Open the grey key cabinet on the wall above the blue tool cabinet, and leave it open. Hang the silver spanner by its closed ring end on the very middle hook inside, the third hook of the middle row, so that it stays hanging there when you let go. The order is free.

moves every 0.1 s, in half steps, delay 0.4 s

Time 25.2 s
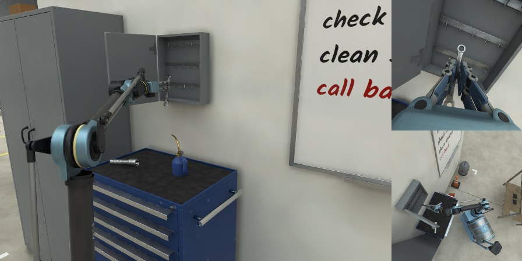C514 R461535622552500586585491449013

hold
hold
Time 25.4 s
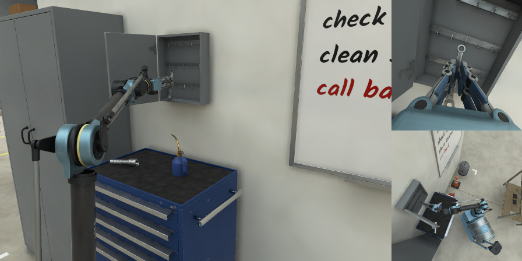C514 R465529624555492583583496444013

hold
hold
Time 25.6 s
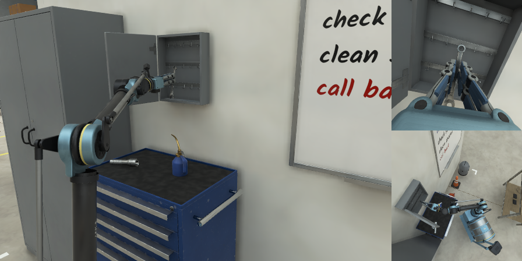C514 R467527625557489581582499443013

R511496517
R524494534
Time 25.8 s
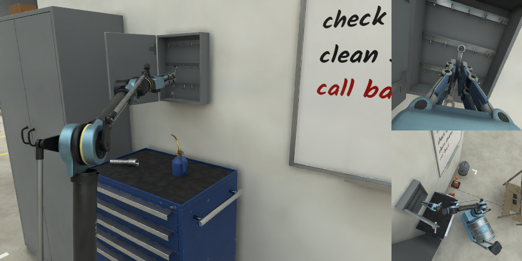C514 R468526625558487581581500442013

R525496538
R519496527
R512498519
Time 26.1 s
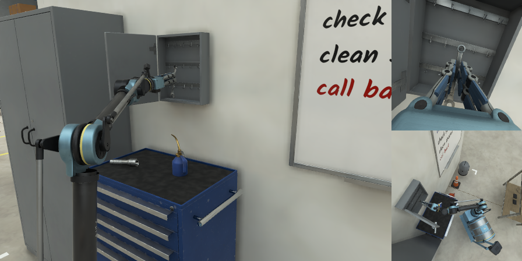C514 R468526626558487581581500442013

R508498514
R505500513
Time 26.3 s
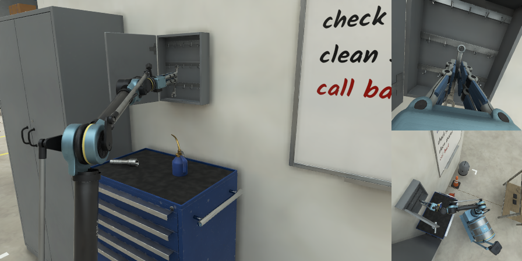C514 R470526629558487581581500442013

R507504512
R505506513
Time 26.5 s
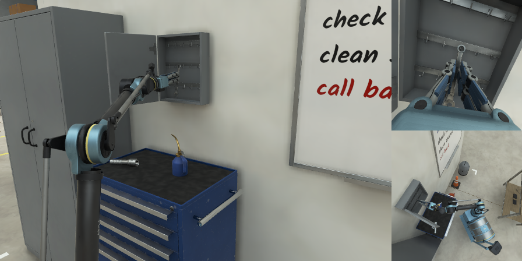C514 R473526632558487581581500442013

R504506511
R504508509
